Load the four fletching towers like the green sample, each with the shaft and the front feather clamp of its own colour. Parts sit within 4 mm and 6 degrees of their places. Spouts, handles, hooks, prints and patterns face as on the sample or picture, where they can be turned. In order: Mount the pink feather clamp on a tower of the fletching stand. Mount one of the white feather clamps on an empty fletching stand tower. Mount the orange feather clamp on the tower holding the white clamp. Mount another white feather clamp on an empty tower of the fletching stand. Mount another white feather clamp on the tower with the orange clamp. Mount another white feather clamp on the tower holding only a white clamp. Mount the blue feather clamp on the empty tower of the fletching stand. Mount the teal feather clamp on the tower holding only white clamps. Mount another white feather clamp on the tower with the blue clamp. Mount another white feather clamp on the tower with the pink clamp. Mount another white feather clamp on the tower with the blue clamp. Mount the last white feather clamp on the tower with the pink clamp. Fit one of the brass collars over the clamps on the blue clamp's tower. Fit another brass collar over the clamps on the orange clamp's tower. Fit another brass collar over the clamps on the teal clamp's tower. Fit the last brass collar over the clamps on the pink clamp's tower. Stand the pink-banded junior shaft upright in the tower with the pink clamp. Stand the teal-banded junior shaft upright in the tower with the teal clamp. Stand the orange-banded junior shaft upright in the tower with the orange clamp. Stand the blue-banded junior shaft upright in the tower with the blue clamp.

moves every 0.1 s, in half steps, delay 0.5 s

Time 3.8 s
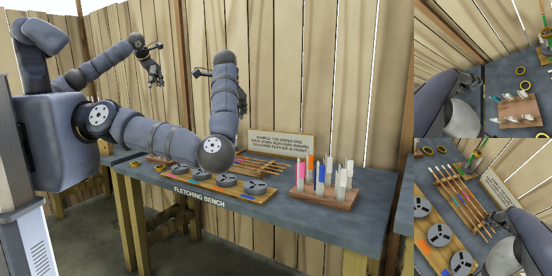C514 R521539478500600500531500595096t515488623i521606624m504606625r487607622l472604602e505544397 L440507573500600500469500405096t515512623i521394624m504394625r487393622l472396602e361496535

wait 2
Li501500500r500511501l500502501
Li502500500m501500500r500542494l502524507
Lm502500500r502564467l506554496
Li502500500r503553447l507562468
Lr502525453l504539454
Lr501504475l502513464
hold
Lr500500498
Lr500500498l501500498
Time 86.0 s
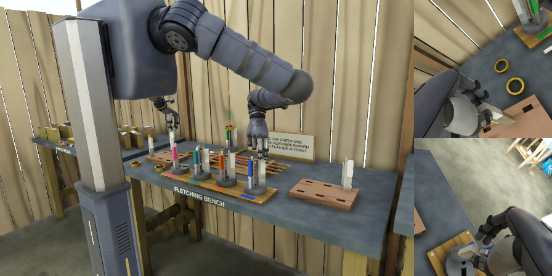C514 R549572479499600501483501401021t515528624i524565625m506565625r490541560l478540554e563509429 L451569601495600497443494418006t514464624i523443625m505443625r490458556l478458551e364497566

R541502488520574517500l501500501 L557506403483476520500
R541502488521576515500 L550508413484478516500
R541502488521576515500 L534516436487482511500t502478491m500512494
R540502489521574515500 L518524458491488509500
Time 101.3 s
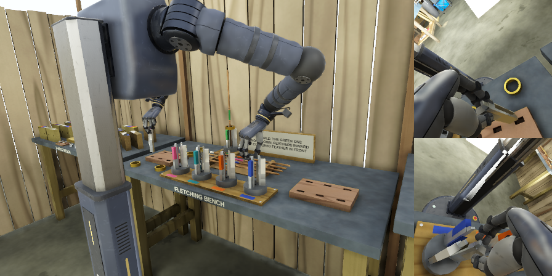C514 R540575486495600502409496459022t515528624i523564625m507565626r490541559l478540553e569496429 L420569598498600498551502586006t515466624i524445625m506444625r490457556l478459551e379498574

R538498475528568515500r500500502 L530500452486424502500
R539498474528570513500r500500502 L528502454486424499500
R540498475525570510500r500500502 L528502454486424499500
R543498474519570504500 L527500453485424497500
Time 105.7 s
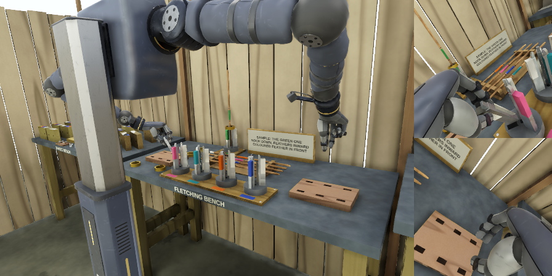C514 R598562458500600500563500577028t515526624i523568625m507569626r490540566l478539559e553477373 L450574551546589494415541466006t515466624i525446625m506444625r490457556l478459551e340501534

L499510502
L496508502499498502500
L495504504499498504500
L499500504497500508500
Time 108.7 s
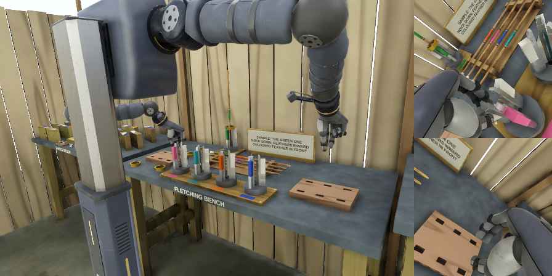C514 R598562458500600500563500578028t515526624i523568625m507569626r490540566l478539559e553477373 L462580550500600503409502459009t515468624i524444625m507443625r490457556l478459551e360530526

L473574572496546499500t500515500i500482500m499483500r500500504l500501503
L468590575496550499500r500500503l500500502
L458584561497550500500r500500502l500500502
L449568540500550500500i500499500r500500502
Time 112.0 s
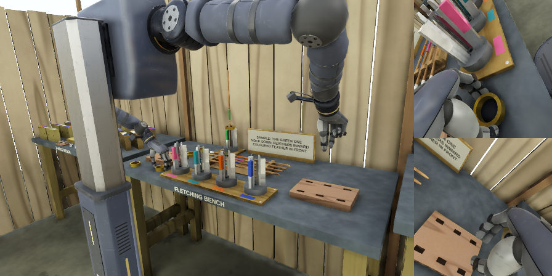C514 R598562458500600500563500578028t515526624i523568625m507569626r490540566l478539559e553477373 L436608562500600500409500541049t515485624i524421625m506422625r490460564l479461559e358512551

L504428498
L510404493500498500500i499506499r500499498l500499498
L515388489500496500500
L517378487500494500500t502488498r500499498l500499498
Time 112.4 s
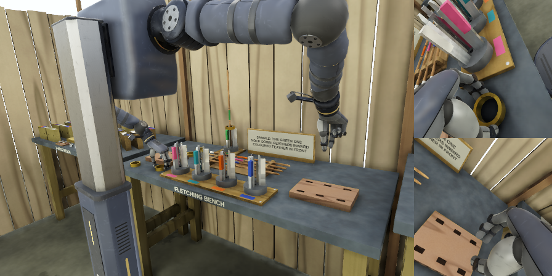C514 R598562458500600500563500578028t515526624i523568625m507569626r490540566l478539559e553477373 L436607562500600500409500541048t515485624i524422626m506423625r490460561l479460555e358511551

L518376486
L521376485498494499500
L521376485t501488499r499499499
L523384482499494502500
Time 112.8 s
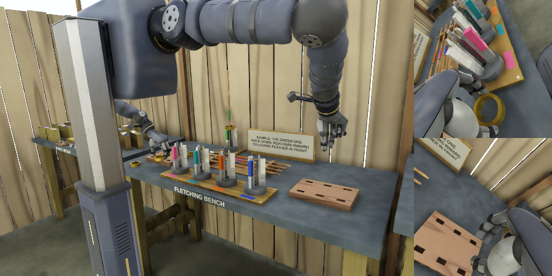C514 R598562458500600500563500578028t515526624i523568625m507569626r490540566l478539559e553477373 L438591561500600500408500540048t514486624i524422626m506423625r490460558l478459553e354501555

L529394477499494502500
L543422464r500498500
L561456450498496499500
L578488440498494499500e540666496
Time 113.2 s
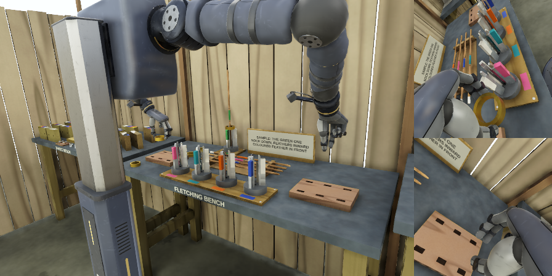C514 R598562458500600500563500578028t515526624i523568625m507569626r490540566l478539559e553477373 L442565558501600500407500536048t515485624i524422626m506423625r490459557l478458551e351481561

L590508434500494500500e572686495
L598516430500494500500
L601518425500494500500
L601520422500494500500
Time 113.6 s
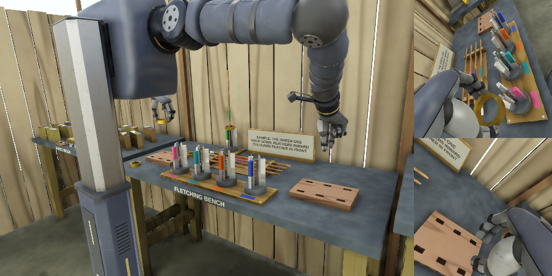C514 R598562458500600500563500578028t515526624i523568625m507569626r490540566l478539559e553477373 L449545552500600500406500533048t515485624i524422626m506423625r490458556l478458551e351471563

L601520422
L601518422501496498500
L598518423501494498500
L598518423498494499500
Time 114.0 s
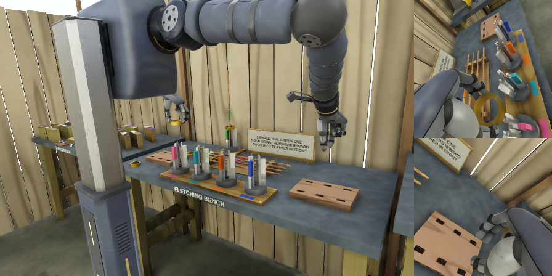C514 R598561458500600500563500578028t515526624i523568625m507569626r490540566l478539559e553477373 L468547538500600500404500529048t515485624i524422626m506423625r490457556l478458551e365506562

L598518423498496499500
L599518424501496498500
L599520424501494498500
L598520423498494499500
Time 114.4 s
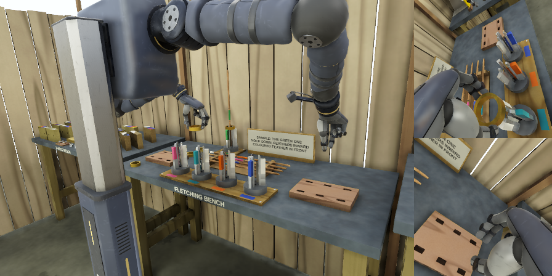C514 R598562458500600500563500578028t515526624i523568625m507569626r490540566l478539559e553477373 L489551521500600500403500526048t515485624i524422626m506423625r490457556l478458551e393529556

L598520423498494499500
L597520424e589492441
L593520426500496497500e593470473
L578524440500496497500e585456502
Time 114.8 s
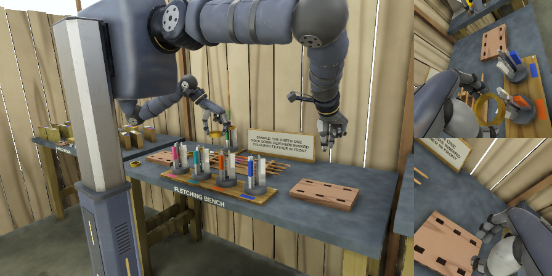C514 R598562458500600500563500578028t515526624i523568625m507569626r490540566l478539559e553477373 L511556505500600500402500522048t515485624i524422626m506423625r490457556l478458551e418539544

L559528459500496497500e565458512
L534528477e541470512
L513520489e519484511
L501512498e506494509
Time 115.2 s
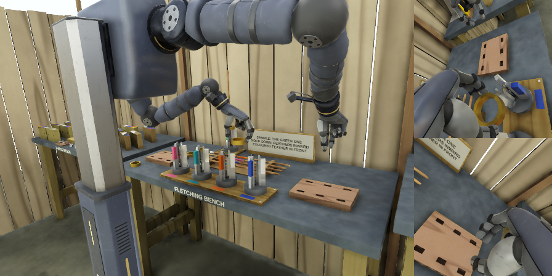C514 R598562458500600500563500578028t515526624i523568625m507569626r490540566l478539559e553477373 L531560488499600500402499518048t515485624i524422626m506423625r490457556l478458551e439539530

hold
hold
hold
L498510506496500499500e494498508
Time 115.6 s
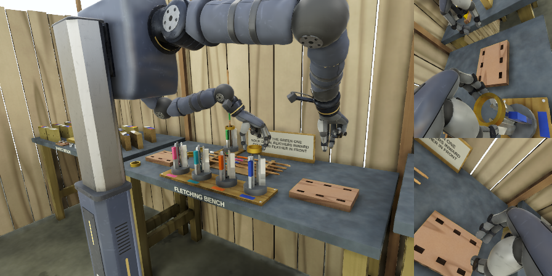C514 R598562458500600500563500578028t515526624i523568625m507569626r490540566l478539559e553477373 L542566480500600501401500516048t515485624i524422626m506423625r490457556l478458551e454531531

L497518508493498500500e491498516
L497520508494498501500e496496516
L499516502497500500500e503494512
L500512500e505490511
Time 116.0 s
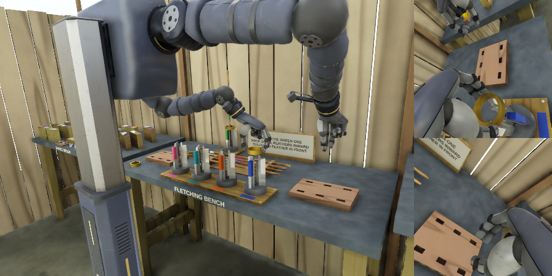C514 R598562458500600500563500578028t515526624i523568625m507569626r490540566l478539559e553477373 L542567480501600500401501516048t515485624i524422626m506423625r490457556l478458551e454530532

L500510500t500488498e505490511
L498510499e506490509
L500508500e506492509
L499504502e504494505
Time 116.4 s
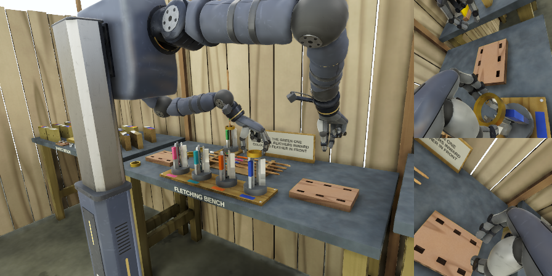C514 R598562458500600500563500578028t515526624i523568625m507569626r490540566l478539559e553477373 L542570481500600497401501515048t515485624i524422626m506423625r490457556l478458551e453530534

L499502502
hold
hold
L498502499t500491499i500505499m500504499e504496505
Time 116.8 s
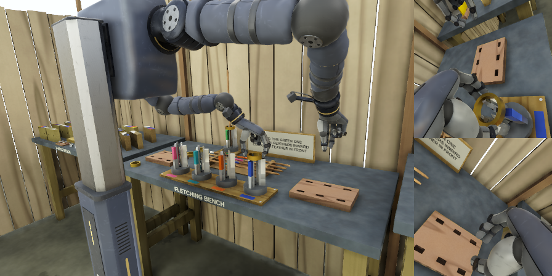C514 R598562458500600500563500578028t515526624i523568625m507569626r490540566l478539559e553477373 L542573481500600497401501516048t515485624i524422626m506423625r490457556l478458551e454528536

Lt500497500i500502500m500501500e506490509
Lt500501500i500499500m500499500
L500498500t500502500i500498500m500498500e507488510
L500488500t500503500i500496500m500497500e511486513
L502474504t501500500i500499500m500499500
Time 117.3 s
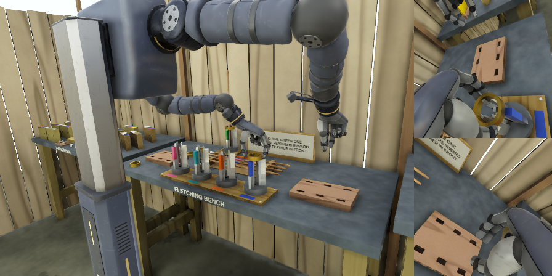C514 R598562458500600500563500578028t515526624i523568625m507569626r490540566l478539559e553477373 L542573481500600497401501516048t515485624i524422626m506423625r490457556l478458551e455527537

L509460519t501505500i500495500m500495500r500501501l500500501
L513454537500498500500t500507500i500493500m500492500r500502503e511468530
L512470565500496500500t500506500r500503504l501502505e500466544
L504490590500496500500r500502506l500501503
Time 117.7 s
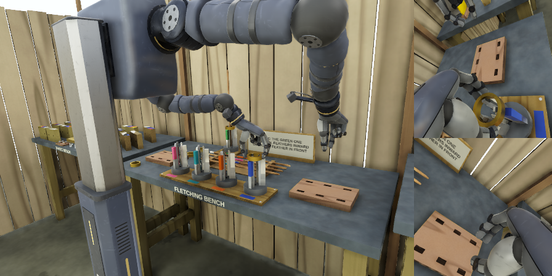C514 R598562458500600500563500578028t515526624i523568625m507569626r490540566l478539559e553477373 L542573481500600497401501515051t514487624i524420626m506421625r490457556l478458551e456525539

L478510605500494500500i499499500r500500504
L453522609500494500500r500500504l501502503
L436530609502494501500l501501504
L430530607502494501500r500500502l501501503e411492562
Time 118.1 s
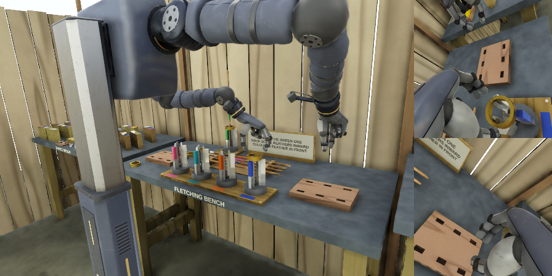C514 R598562458500600500563500578028t515526624i523568625m507569626r490540566l478539559e553477373 L544566484500600497401501515060t515491624i524415626m506416625r490458557l478458552e458521543

L428530606500494500500r500500502l500500502e407486557
L430530607500494500500e408484549
L430532607502494501500
L432532608502494501500
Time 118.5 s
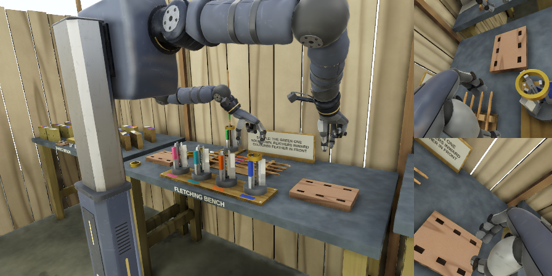C514 R598562458500600500563500578028t515526624i523568625m507569626r490540566l478539559e553477373 L540567505500600497401501511067t515494624i524411626m506412625r490459563l478460556e449518555

L430530607500494500500
L430530607500494500500
L430530607502494501500e432466522
L429532609502494501500e442464519
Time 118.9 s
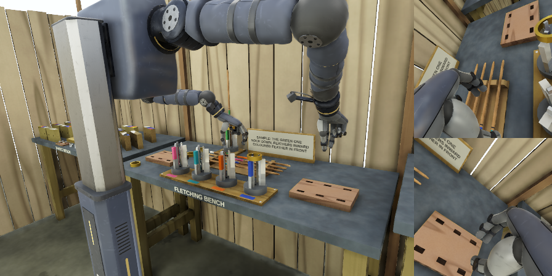C514 R598562458500600500563500578028t515526624i523568625m507569626r490540566l478539559e553477373 L525573528501600497400501507067t515494624i523411626m506412625r490460566l479461559e429516567

L430530610502492501500e447466516
L430532607
L430530607500494500500
L432530608500492500500
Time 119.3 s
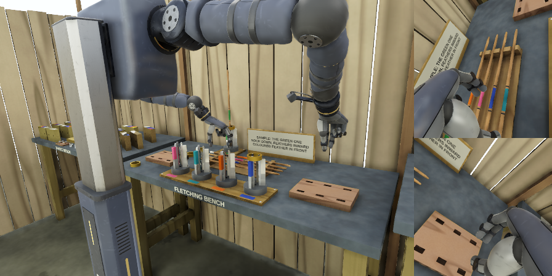C514 R598562458500600500563500578028t515526624i523568625m507569626r490540566l478539559e553477373 L511580551501600498400501502067t515494624i523411626m506412625r490460566l479461559e411511574

L430530607502494501500
L431530606502494501500
L435530601502494501500
L440526590500496500500
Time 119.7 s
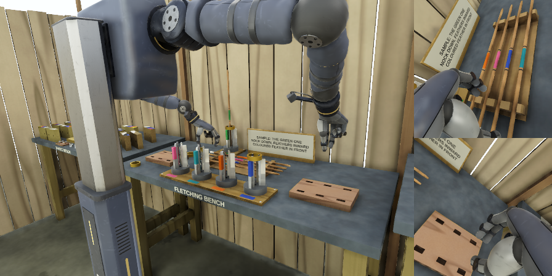C514 R598562458500600500563500578028t515526624i523568625m507569626r490540566l478539559e553477373 L496586574500600499400500498067t515494624i523411626m506412625r490460566l479461559e399504577

L458518566500498500500
L474512540
L490506517503498500500
hold
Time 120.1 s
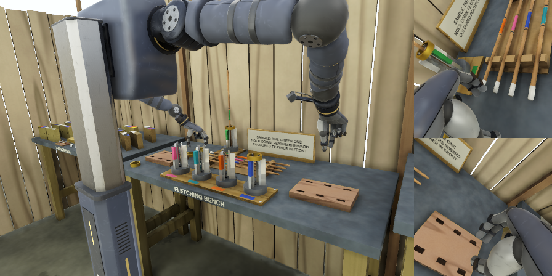C514 R598562458500600500563500578028t515526624i523568625m507569626r490540566l478539559e553477373 L481593598500600499400500492067t515494624i523411626m506412625r490460566l479461559e394501578

hold
hold
L500512500
L500526500500502500500
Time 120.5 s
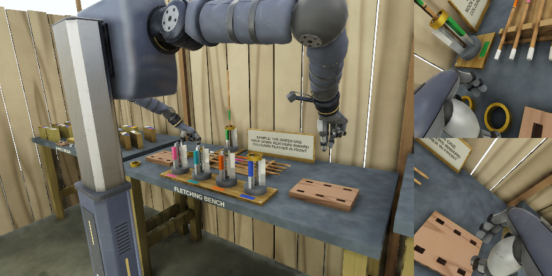C514 R598561458500600500563500578028t515526624i523568625m507569626r490540566l478539559e553477373 L471597612500600499400500490067t515494624i523411626m506412625r490460566l479461559e393506575

L501542498
L503548500t500495500i500503500m500504500
L500540500t500494500i500504500m500505500
L500524500500500500500t500494500i500504500m500505500
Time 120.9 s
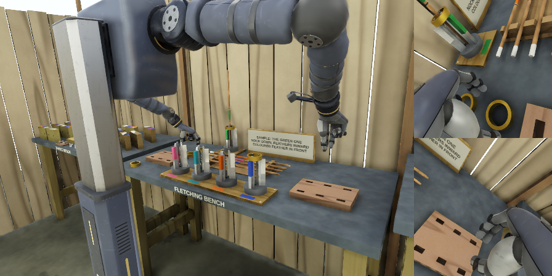C514 R598562458500600500563500578028t515526624i523568625m507569626r490540566l478539559e553477373 L471597613500600500401500489067t515494624i523411626m506412625r490460566l479461559e393506575

L500510500t500495500i500504500m500505500
Lt500496500i500504500m500505500
Lt500496500i500504500m500505500
Lt500496500i500505500m500505500
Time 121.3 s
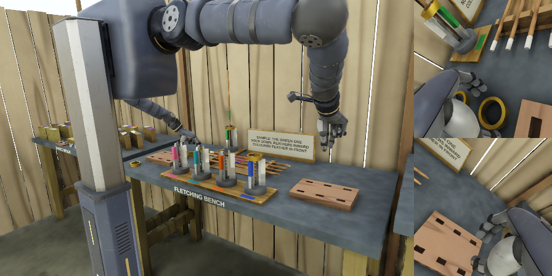C514 R598562458500600500563500578028t515526624i523568625m507569626r490540566l478539559e553477373 L471605613500600500400500490066t515494624i523412626m506413625r490460566l479461559e397512572

Lt500501500i500505500m500499500
Li500505500m500499500
Lt500497500i500501500m500502500
Lt501490499i500501499m500505499r500500498l500499499
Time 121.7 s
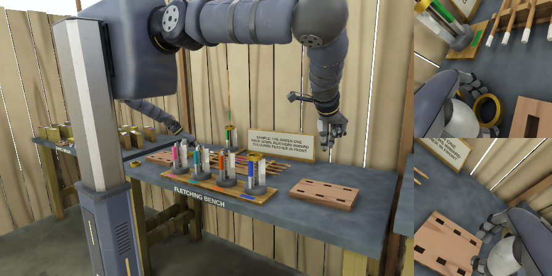C514 R598562458500600500563500578028t515526624i523568625m507569626r490540566l478539559e553477373 L471608613500600500400500490053t515487624i523418626m506420625r490460566l479461559e399514571

Lt501485499i500503500m500507499r500500497l501500497
Lt501487499i500505500l501499497
Li500506500m500507499r500500497
Li499507499r500500497l501499498
Li499506499l500500498
Lr500500497l500500498
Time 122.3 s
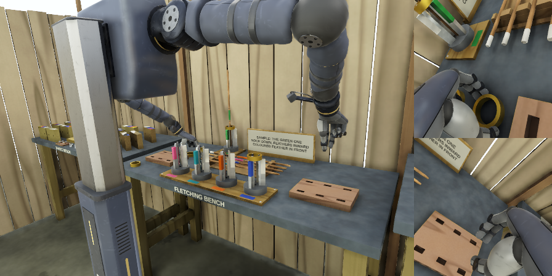C514 R598562458500600500563500578028t515526624i523568625m507569626r490540566l478539559e553477373 L471608613500600500400500490051t515487624i523421626m506421625r490460566l478461559e399514571

hold
Lr500499497l500499498
hold
L500498500
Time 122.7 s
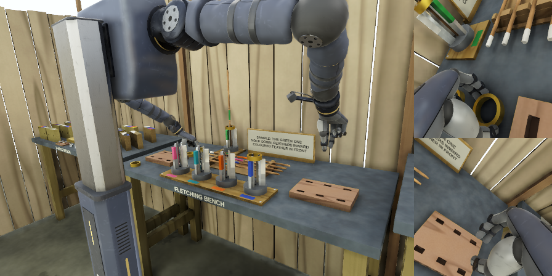C514 R598562458500600500563500578028t515526624i523568625m507569626r490540566l478539559e553477373 L471608613500600500400500490049t515486624i524422626m506422626r490460561l479460556e399514571

L500490500r500499498l500499498
L501478498e489478512
L510462483500498500500
L517450466500494500500t500488498r499499499
L526454447500494500500
L529462439500492500500
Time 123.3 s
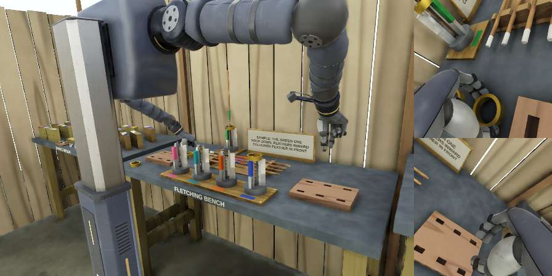C514 R598562458500600500563500578028t515526624i523568625m507569626r490540566l478539559e553477373 L471608613500600500400500490049t515486624i524422625m506422626r490459558l479459553e399514571

L532468435498492499500
L534470436497490500500
L534474433497490500500
L535474434500490500500e487528483
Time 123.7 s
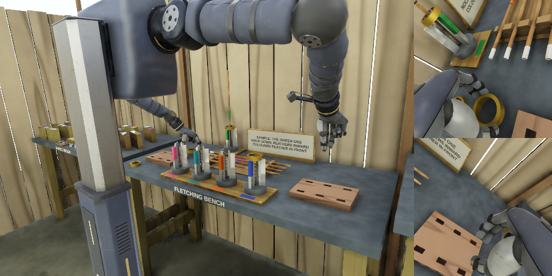C514 R598562458500600500563500578028t515526624i523568625m507569626r490540566l478539559e553477373 L474600608500600500401500488049t515486624i524422625m506422626r490458556l478458551e395507575

L538470424500490500500
L547464408500488500500
L555458397500486500500
L557456393500484500500
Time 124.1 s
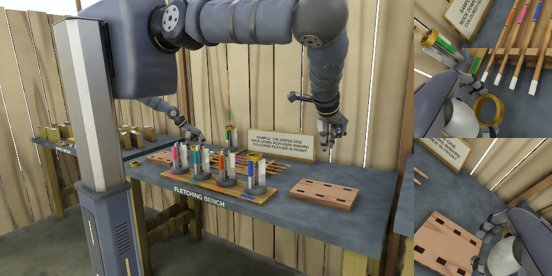C514 R598562458500600500563500578028t515526624i523568625m507569626r490540566l478539559e553477373 L481594594499600500402499482049t515486624i524422625m506422626r490458556l478458551e393499578

L557458393500484500500
L556460392500484500500e555546478
L554458394500486500500e569544476
L554456394500486500500e578544470
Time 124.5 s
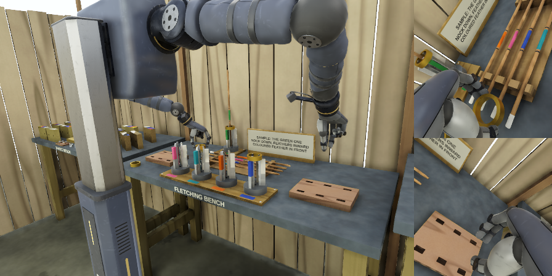C514 R598561458500600500563500578028t515526624i523568625m507569626r490540566l478539559e553477373 L489587576500600499403499474049t515486624i524422625m506422626r490458556l478458551e392506574

L556458392500486500500e587544462
L556460392500486500500e596540453
L553460393500486500500e599536445
L548460392502486501500e602530438
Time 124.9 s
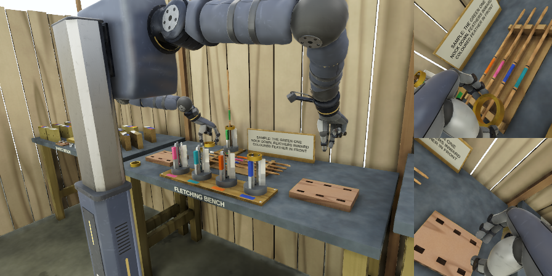C514 R598562458500600500563500578028t515526624i523568625m507569626r490540566l478539559e553477373 L501578554500600499407500463049t515486624i524422625m506422626r490458556l478458551e400516570

L533466393502486501500e594518442
L512476395500486500500e573514444
L493492411500488500500e543518447
L482508433500492500500e517522456
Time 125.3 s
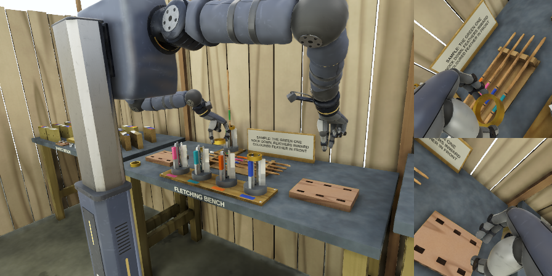C514 R598562458500600500563500578028t515526624i523568625m507569626r490540566l478539559e553477373 L513569531500600499412500453049t515486624i524422625m506422626r490458556l478458551e418525562

L482518460499496502500e503516472
L490518483
L497512498
L499506502
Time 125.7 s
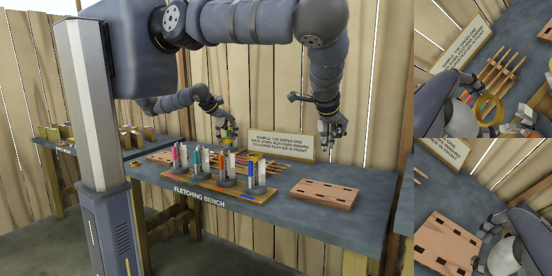C514 R598562458500600500563500578028t515526624i523568625m507569626r490540566l478539559e553477373 L519563508500600500417500444049t515486624i524422625m506422626r490458556l478458551e437530549

hold
hold
L500500500
L500506500500498497500
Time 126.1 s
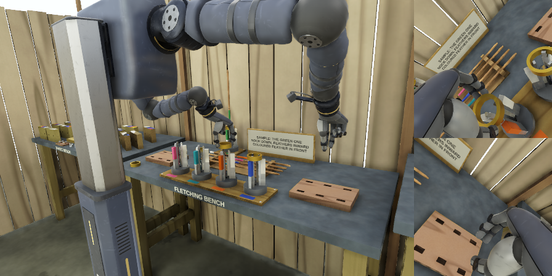C514 R598561458500600500563500578028t515526624i523568625m507569626r490540566l478539559e553477373 L516566501499600500419499442049t515486624i524422625m506422626r490458556l478458551e439534542

L500514500
L499518502500500497500t502488499m500507498r500499500
L500516500
L500514500
